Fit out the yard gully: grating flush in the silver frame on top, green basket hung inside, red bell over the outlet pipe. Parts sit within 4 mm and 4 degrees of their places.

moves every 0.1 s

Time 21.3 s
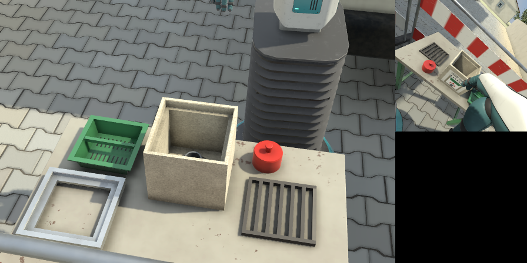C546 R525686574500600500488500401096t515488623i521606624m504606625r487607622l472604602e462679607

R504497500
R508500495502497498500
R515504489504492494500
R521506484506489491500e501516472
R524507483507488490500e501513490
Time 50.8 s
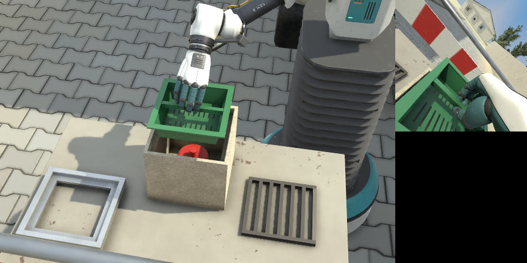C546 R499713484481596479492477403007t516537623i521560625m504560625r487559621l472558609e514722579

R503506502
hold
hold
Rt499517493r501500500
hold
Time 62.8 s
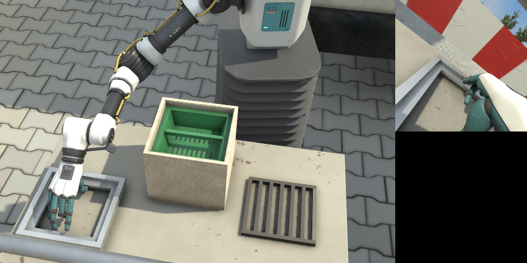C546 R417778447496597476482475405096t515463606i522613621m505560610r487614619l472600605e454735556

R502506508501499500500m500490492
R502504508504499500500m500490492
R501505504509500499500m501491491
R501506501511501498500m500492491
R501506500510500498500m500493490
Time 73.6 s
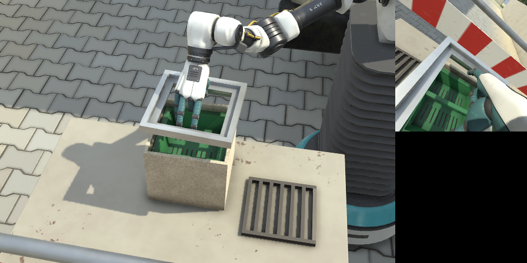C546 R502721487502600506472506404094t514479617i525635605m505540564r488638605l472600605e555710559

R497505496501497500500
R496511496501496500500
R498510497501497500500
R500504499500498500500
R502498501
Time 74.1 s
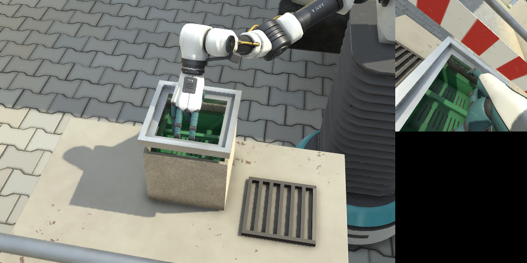C546 R500728485504600508477509403094t514479617i525635605m505540564r488638605l472600605e557709554

hold
hold
hold
R503495502
R503498502
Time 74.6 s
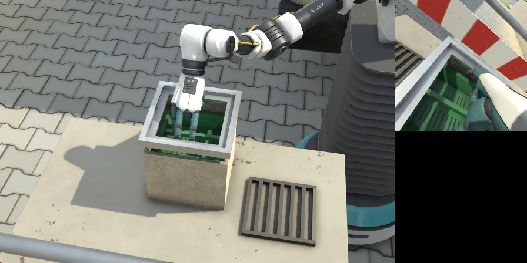C546 R500729486503600508477509403094t514479617i525635605m505540564r488638605l472600605e557710554

R503501503
R503503503499500500500
R502503502
R502502502
R502501501
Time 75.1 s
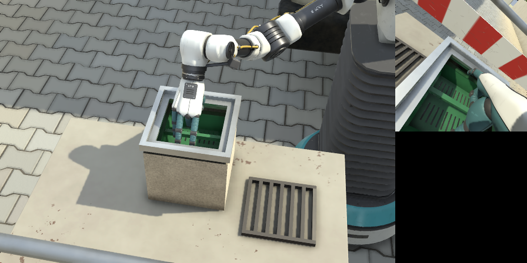C546 R500734486504600508478509403094t514479617i525635605m505540564r488638605l472600605e557712557

R502500501
R502500502
R503501502
R502500502
R502499501
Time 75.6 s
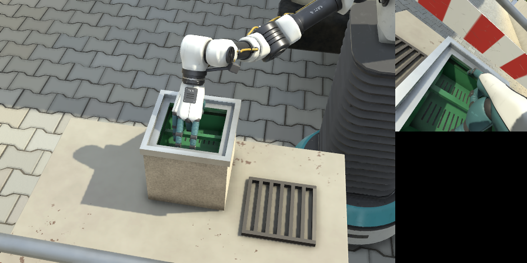C546 R500737486504600508478508403094t514479617i525635605m505540564r488638605l472600605e557714558

R502497502
hold
hold
Rt503490496i499495505r496494504
Rt505503504r497488509
Rr497490508
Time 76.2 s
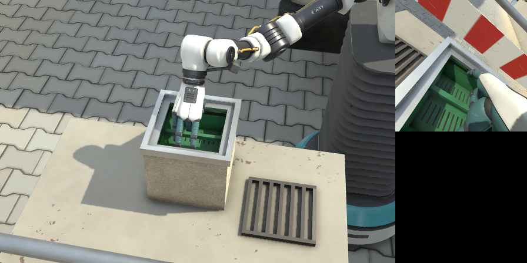C546 R500737486503600507478508403093t516478618i524633608m505540564r486633608l472600605e557714558

R502502503t506503502r499493505
Rt500501501
R501502501t494500500r500499501
Rt491501500
hold
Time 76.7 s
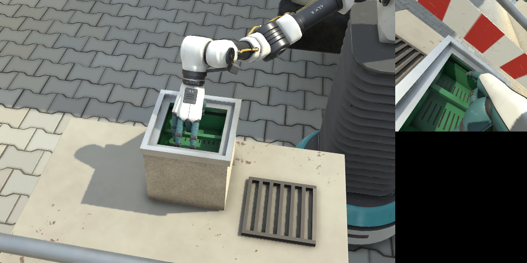C546 R500738486503600507477508403089t516482621i524631610m505540564r485627613l472600605e557714558

hold
Rt503508503i499495505r501493503
Rt503517504r501492504
Rt501521504i499494505r501492503
Rt500518502i499493505r501496502
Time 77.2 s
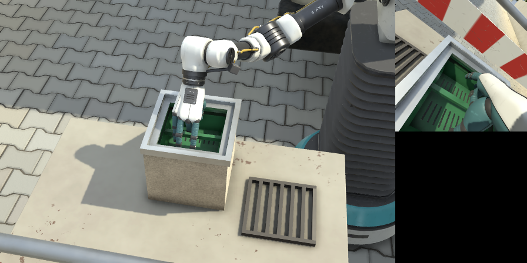C546 R500738486503600507477508403074t514494624i523626613m505540564r486620617l472600605e557714558

Rt501516500i499492505
Rt501512499i499492504
hold
Ri500498501
Ri500499501
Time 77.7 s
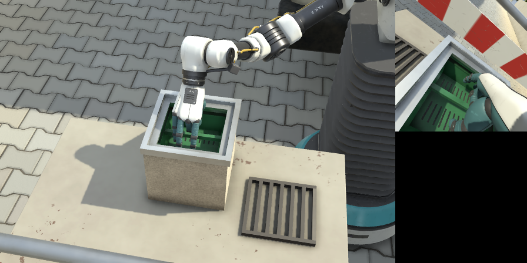C546 R500738486503600507477508403048t515515624i522616619m505540564r486617618l472600605e557714558

hold
Ri500500501
hold
R502497501t500488500i499483505m500499517r501477504l500493503
R502495501t500487500i499477505m499528554r501478504l500494503
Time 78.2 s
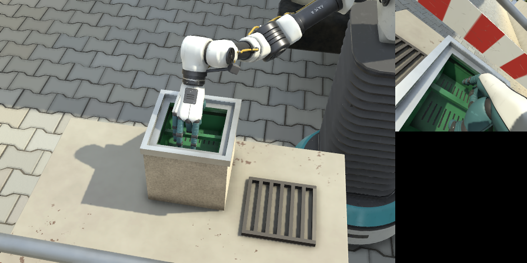C546 R500738486503600507477508403047t515510624i521605624m505538574r487605621l472596606e557714558

R502492501m499551557
R502487501r500493500
R501480501
R501473501m500511502
R502469501
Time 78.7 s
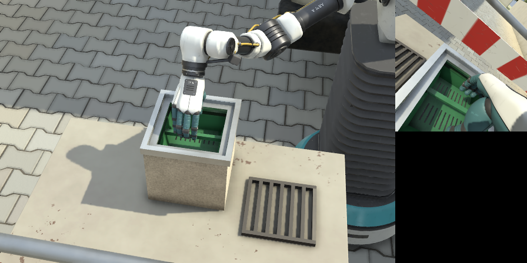C546 R500729486503600507477508403074t515502624i521592625m504591625r487593622l472594608e557711556

R502474501
R503480502
R506476502497505502500
R511468503494511505500
R520468505492514507500
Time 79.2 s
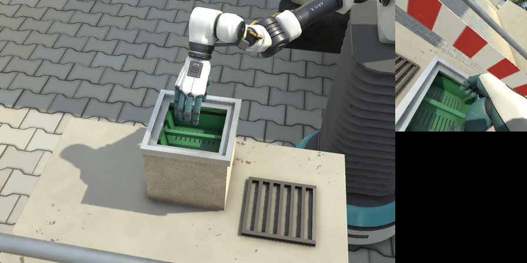C546 R503715486499600502467501405075t515502624i521592625m504592625r487593622l472594608e556709557

R528474506490514507500
R533482505490513507500
R536488503490513506500
R538495500490513505500
R540499498489512504500
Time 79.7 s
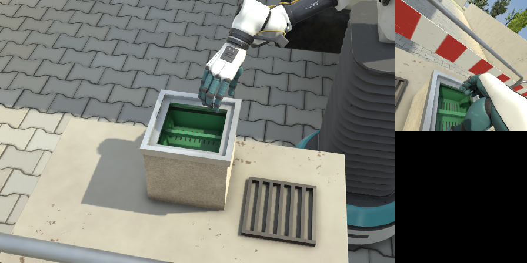C546 R520709487485598485447480418075t515502624i521592625m504592625r487593622l472594608e552715576

R539504495489512503500
R538507493489513502500
R537512489490514500500
R536514486491514499500
R533517483492514498500
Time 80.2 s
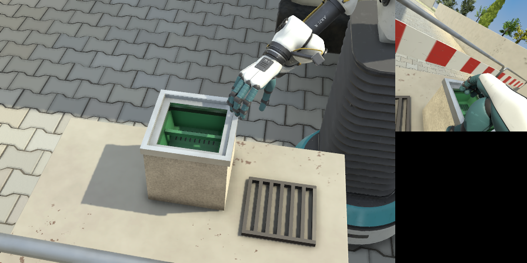C546 R538715481479593471430465438075t515502624i521592625m504592625r487593622l472594608e568736566

R530520481493514496500
R526523479495514494500
R523524477496514494500
R521526476498514493500
R519527476499514492500
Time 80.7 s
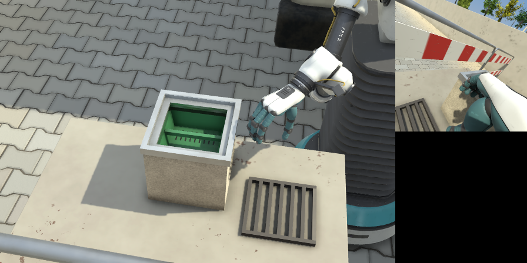C546 R550727470481593469414469459075t515502624i521592625m504592625r487593622l472594608e598748547

R516527477501514491500
R514529477502514491500
R511529478503513491500
R510530480504513492500
R508532482505514492500
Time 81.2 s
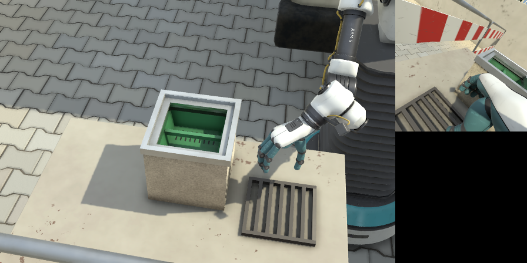C546 R557743459490597477403485481075t515502624i521592625m504592625r487593622l472594608e611744537

R508534483505514493500
R506534486506515493500
R505536488507515494500
R504534492506514496500
R503531496505512497500
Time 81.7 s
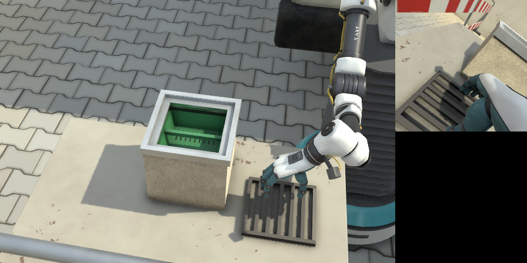C546 R560763452497599490400497506075t515502624i521592625m504592625r487593622l472594608e614736528

R502522499503509498500
R501513500502505499500
hold
R501500501
R501498501
hold
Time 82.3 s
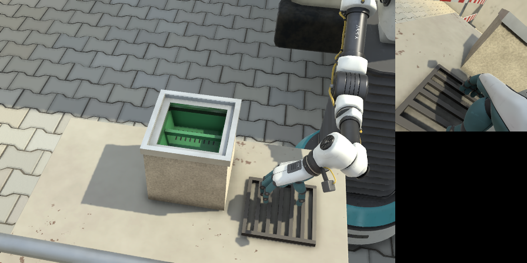C546 R560770451498600494401499515075t515502624i521592625m504592625r487593622l472594608e614733526

hold
hold
R500498500
R499498500
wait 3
R501500501
R502504501499501500500
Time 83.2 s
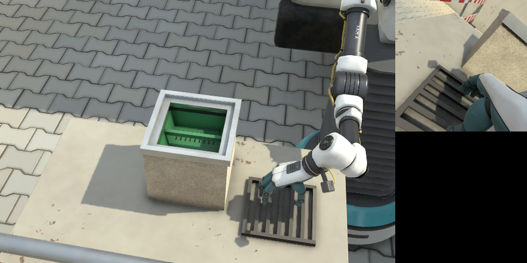C546 R559770451498600494401499515075t515502624i521592625m504592625r487593622l472594608e614733526

R502511501
R502515501500501501500
R502515501
R502511501
R501508501
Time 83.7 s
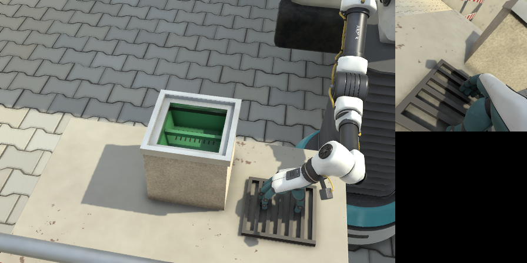C546 R560778451497600493401498517075t515502624i521592625m504592625r487593622l472594608e614734526

R501505501
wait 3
R501499501t500506500i500495500m500495500r500496500l501496502
hold
R501500501i500495500m500495500r500496500
Rt500507501m500499500r500494500l500496501
Rt501523499i500489501m500495500r500495500
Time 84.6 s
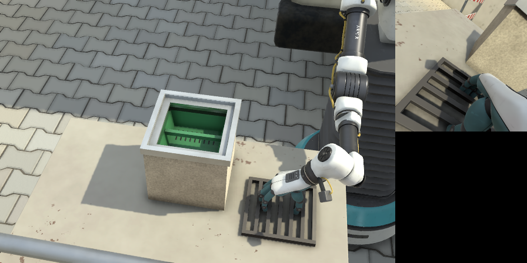C546 R560780451497600493401498516070t515504624i521589625m504590625r487589622l473588609e614734526

R502501501t502537494i500481499m500491499r500497500
R501501501t503542492i500478499m500489499r500496500
R501501501i499478498m500488499r501495500l500499500
Ri499477498
hold
R501498501
R501495501
R501492501
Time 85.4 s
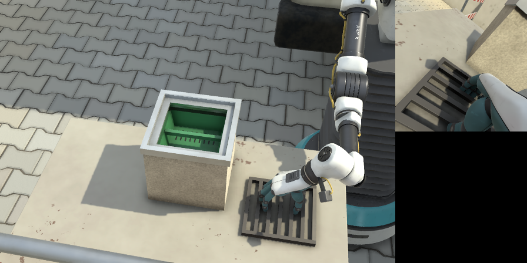C546 R560779451497600494401498516067t515507625i521589625m504589625r488589622l473586610e614734526

R501489501
R501483501
R501476501
R500467501
R501460500
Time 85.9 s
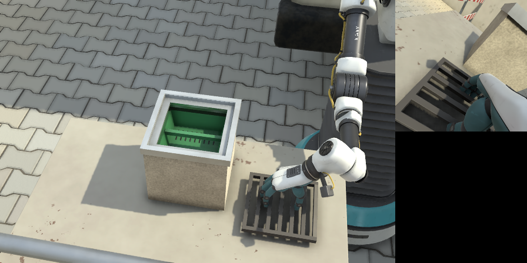C546 R560773451497600494401498516067t515507625i520589625m504589626r488589622l473586610e614734526

R501444501
R501433501
R501428501
R501433502
R501434501
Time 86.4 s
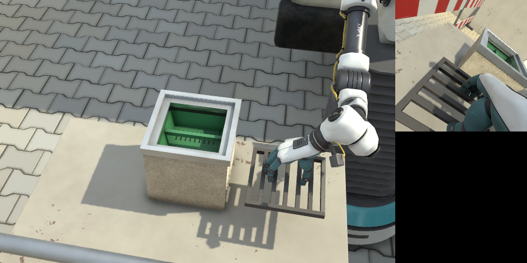C546 R560744451497600493401498516067t515507625i520589625m504589626r488589622l473586610e613727521

R500434502
R496436505
R488439509
R476447515
R466455520
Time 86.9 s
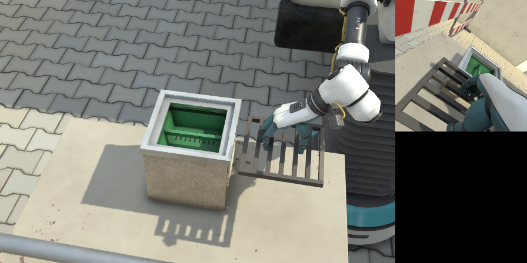C546 R552717455497600494401498517067t516507625i520589625m504589626r488589622l473586610e608713516

R459466524
R456474526
R454481527
R454486528
R454490528
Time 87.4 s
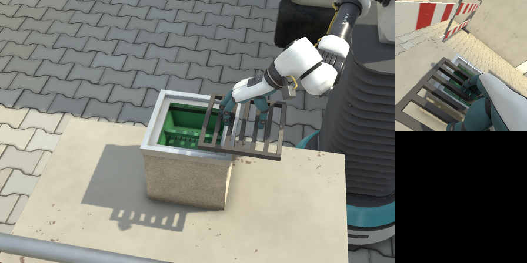C546 R530710467497600493401499516067t516507625i520589625m504589626r488589622l473586610e591709521

R453494528
R453497528
R454500527
R460502524
R467504521
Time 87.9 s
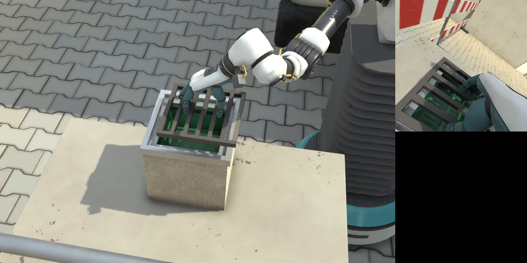C546 R503714481498600493401499516067t516507625i520589625m504589626r488589622l473586610e576709531

R479503515
R490501509
R498496504
hold
hold
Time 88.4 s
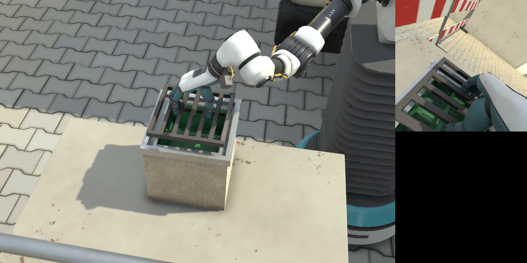C546 R498717483497600493401498516067t516507625i520589625m504589626r488589622l473586610e572710534

R502492502
R502493502
R503498502500499500500
R503502501501499500500
R503504501
R502503501501499501500
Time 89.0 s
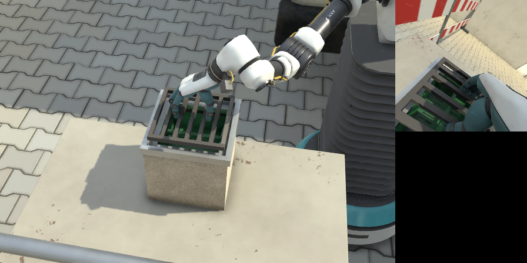C546 R499721483498600494401498516067t516507625i520589625m504589626r488589622l473586610e572711535

R503502502
R502500502
R502498502
R502499502
R502499502
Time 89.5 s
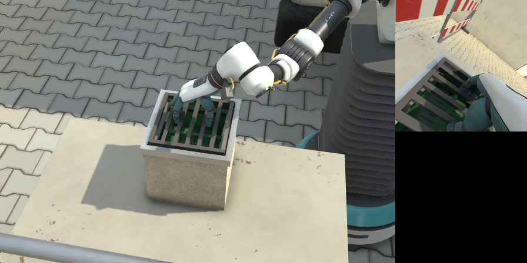C546 R499725483497600495401498515067t516507625i520589625m504589626r488589622l473586610e573714536

R502499502
R502498502
R502498502
R502497502
hold
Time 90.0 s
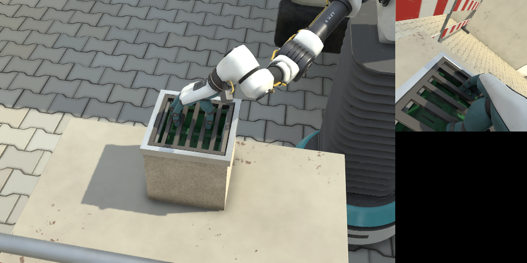C546 R499727483497600495401498515067t516507625i520589625m504589626r488589622l473586610e573716537

hold
R502499501t501521498i500489500m500494499r500498500
R502498501t500501500i500500501m500500501r500500501
R502497501499500500500t500498500i500502500m500502500r500502500l500502500
R502497501t500496500i500504500m500504500r500504500
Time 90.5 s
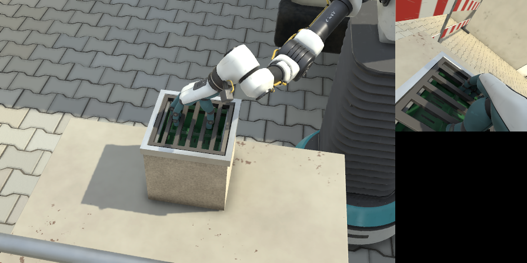C546 R499727483497600494401498515071t516504625i520591626m504591626r488590622l473587610e573715537

R502496501t500492499i500506499m500506499r500507499l500505499
R502495501t499494500i500506500r500504500l500507498
R502492501t499497500i501500500m500500499r500501500
R502489502t499500500i500497500
R502488501
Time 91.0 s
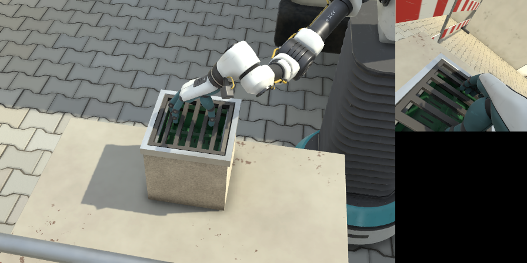C546 R499725483497600494401498515080t515499625i521594626m504594625r488595622l473593608e572714537

R503486501500499501500i500499500
R510473501498496504500
R519457502496492508500
R530452504494490510500
R538456503494490510500
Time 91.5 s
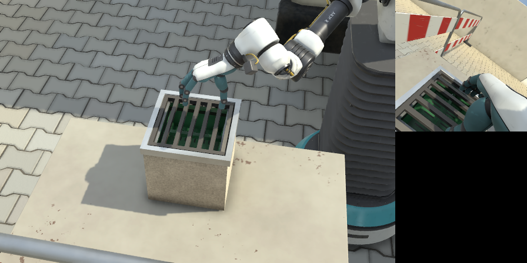C546 R505709484488599488401489506078t515500624i521593626m504594625r488594622l473593608e573716537

R544463502494490509500
R547467502493490509500
R546475502493490508500
R541482502494492506500
R530492501496494504500
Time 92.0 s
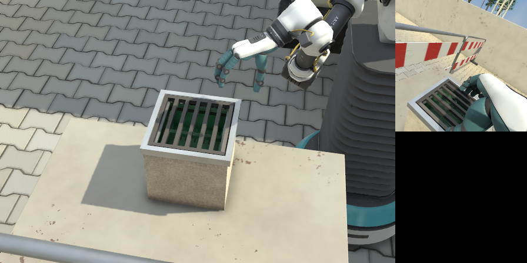C546 R529694484476593473404472491078t515500624i521593626m504593625r488594622l473593608e579724536

R518500501498497503500
R508502501
R503500501500499500500
hold
hold
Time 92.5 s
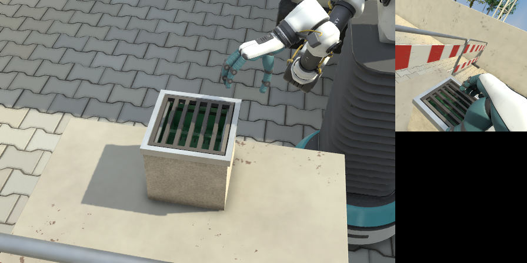C546 R531695484475592471405471489078t515500624i521593626m504593625r488594622l473593608e581727537

hold
hold
R502497500
hold
R502498500
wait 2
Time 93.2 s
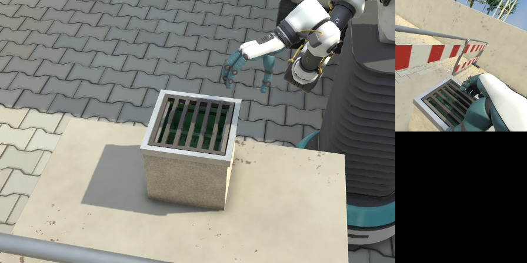C546 R532695484475592471405471489078t515500624i521593626m504593625r488594622l473593608e582727537

hold
hold
hold
hold
hold
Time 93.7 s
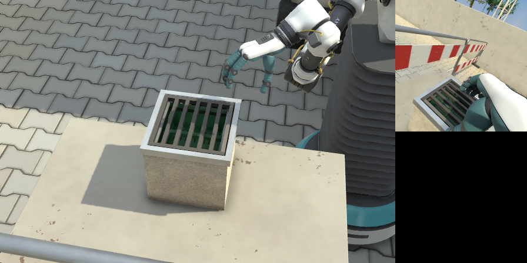C546 R532695484475592471405471489078t515500624i521593626m504593625r488594622l473593608e582727537

done
